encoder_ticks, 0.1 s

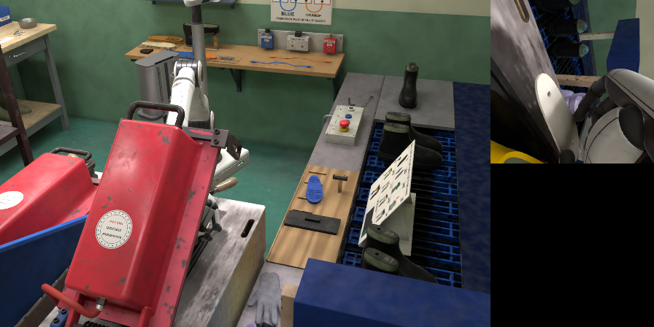R joints 54 26 79 30 36 -121, 570 -615 1009, 13 -69 -71, 96 26 -7, 31, tips 21 31 157, 23 103 158, 9 64 89, -14 61 80, -31 60 72. Torso joints 400. Base. Camera 1408 -1386 1947, -53 67 -52, 79 61 -3
2663,2348,2944,2389,2454,666,31,21,31,157,23,103,158,9,64,89,-14,61,80,-31,60,72,400,0,0,2048

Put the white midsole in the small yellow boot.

2722,2365,2926,2482,2527,503,16,22,38,155,24,97,156,9,64,89,-14,62,79,-31,60,72,400,0,0,2048
